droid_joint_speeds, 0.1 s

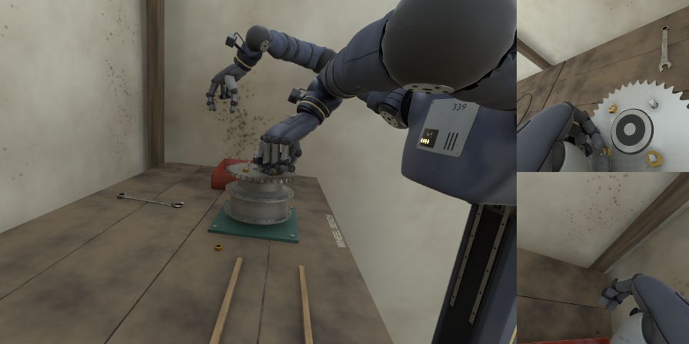R joints 132 49 -122 95 80 -80 79, 595 -337 241, 0 0 -100, 80 -60 0, 61, tips 15 9 124, 24 84 125, 6 85 125, -10 40 66, -21 39 59. L joints 96 14 -92 113 62 -106 117, 471 2 114, 0 0 -100, -92 -38 0, 1, tips 18 -35 106, 18 -58 108, 7 -44 73, -10 -40 65, -21 -39 58. Torso joints 639. Base. Camera 572 515 246, -12 -96 -23, -99 11 8

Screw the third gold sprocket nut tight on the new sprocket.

[0.00, 0.00, 0.00, -0.01, 0.00, 0.00, 0.00, 0.37, 0.000, 0.000, 0.000, 0.000, 0.000, 0.000, 0.000, 0.000, 0.000, 0.000, 0.000, 0.000, 0.000, 0.000, 0.000, 0.00, 0.00, -0.01, -0.01, 0.00, 0.01, 0.00, 1.00, 0.000, 0.000, 0.000, 0.000, 0.000, 0.000, 0.001, 0.000, -0.013, 0.000, 0.000, -0.013, 0.008, -0.010, -0.012, 0.000, 0.000, 0.000, 0.00]
